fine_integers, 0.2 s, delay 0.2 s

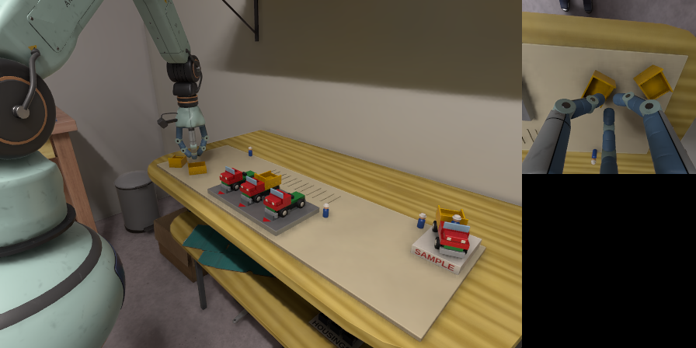R 416 299 65, 0 1 -100, 44 90 1, 15, tips 0 -16 146, 13 8 147, -14 8 146. Base. Camera -1 -508 384, 59 69 -41, 75 -66 -2
41570,29889,6478,7076,30599,130,1541,0,-1566,14634,1331,786,14685,-1387,798,14625,0,0,0

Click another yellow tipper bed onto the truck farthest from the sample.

41624,30003,3672,7074,30601,129,1544,0,-1565,14638,1375,770,14666,-1359,811,14611,-16,8,-1
